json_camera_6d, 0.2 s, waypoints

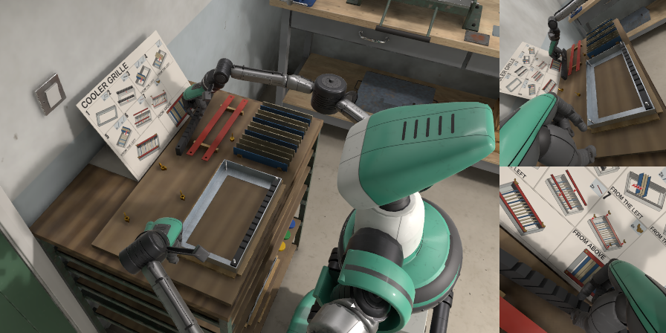R -187 -178 1511, -1 66 75, -96 -22 19, 4, tips 15 33 124, 16 59 126, 6 44 73, -10 41 64, -21 39 59. L -166 192 998, 1 62 79, -8 79 -61, 12, tips 15 -28 124, 15 -66 126, 7 -44 74, -10 -40 66, -21 -39 60. Base. Camera 1080, 1 -66 -75
{"right": {"position": [-0.187, -0.178, 1.511], "rotation": [-0.293, 0.714, -0.636, -0.956, -0.223, 0.191], "gripper": 0.004, "thumb": [0.015, 0.033, 0.124], "index": [0.016, 0.059, 0.126], "middle": [0.006, 0.044, 0.073], "ring": [-0.010, 0.041, 0.064], "little": [-0.021, 0.039, 0.059]}, "left": {"position": [-0.166, 0.192, 0.998], "rotation": [0.997, 0.055, -0.057, -0.078, 0.785, -0.614], "gripper": 0.012, "thumb": [0.015, -0.028, 0.124], "index": [0.015, -0.066, 0.126], "middle": [0.007, -0.044, 0.074], "ring": [-0.010, -0.040, 0.066], "little": [-0.021, -0.039, 0.060]}, "base": [0.000, 0.000, 0.000]}

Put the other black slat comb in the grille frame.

{"right": {"position": [-0.184, -0.175, 1.484], "rotation": [-0.294, 0.714, -0.636, -0.956, -0.224, 0.189], "gripper": 0.000, "thumb": [0.017, 0.051, 0.117], "index": [0.020, 0.039, 0.118], "middle": [0.006, 0.044, 0.070], "ring": [-0.010, 0.040, 0.062], "little": [-0.020, 0.039, 0.056]}, "left": {"position": [-0.166, 0.192, 0.998], "rotation": [0.997, 0.055, -0.057, -0.078, 0.786, -0.614], "gripper": 0.012, "thumb": [0.015, -0.027, 0.124], "index": [0.015, -0.066, 0.125], "middle": [0.007, -0.044, 0.074], "ring": [-0.010, -0.041, 0.066], "little": [-0.021, -0.039, 0.060]}, "base": [0.000, 0.000, 0.000]}
